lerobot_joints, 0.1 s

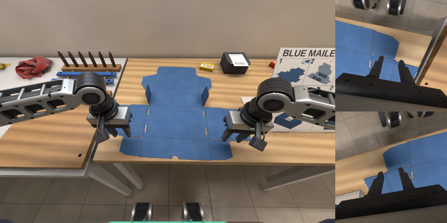R joints 57 63 -74 128 71 -84 66, 328 -219 55, 1 6 -100, 5 100 6, 40. L joints 63 51 -80 123 71 -86 67, 347 161 55, 0 -7 -100, 5 100 -7, 40. Torso joints 408. Base. Head 0 52. Camera 115 0 474, 62 0 -79, 0 -100 0
{"right_j1.pos": 56.6, "right_j2.pos": 63.5, "right_j3.pos": -74.4, "right_j4.pos": 127.9, "right_j5.pos": 70.8, "right_j6.pos": -83.8, "right_j7.pos": 65.5, "right_grip.pos": 36, "left_j1.pos": 62.5, "left_j2.pos": 50.6, "left_j3.pos": -79.7, "left_j4.pos": 122.6, "left_j5.pos": 70.6, "left_j6.pos": -86.2, "left_j7.pos": 67.3, "left_grip.pos": 36, "t1.pos": 407.9, "forward.pos": 0.0, "left.pos": 0.0, "turn_left.pos": 0.0, "pan.pos": 0.0, "tilt.pos": 51.9}

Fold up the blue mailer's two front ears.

{"right_j1.pos": 56.1, "right_j2.pos": 64.2, "right_j3.pos": -74.6, "right_j4.pos": 128.6, "right_j5.pos": 70.5, "right_j6.pos": -83.5, "right_j7.pos": 65.7, "right_grip.pos": 36, "left_j1.pos": 62.6, "left_j2.pos": 51.4, "left_j3.pos": -80.1, "left_j4.pos": 122.9, "left_j5.pos": 71.2, "left_j6.pos": -85.5, "left_j7.pos": 67.0, "left_grip.pos": 36, "t1.pos": 407.8, "forward.pos": 0.0, "left.pos": 0.0, "turn_left.pos": 0.0, "pan.pos": 0.0, "tilt.pos": 51.8}
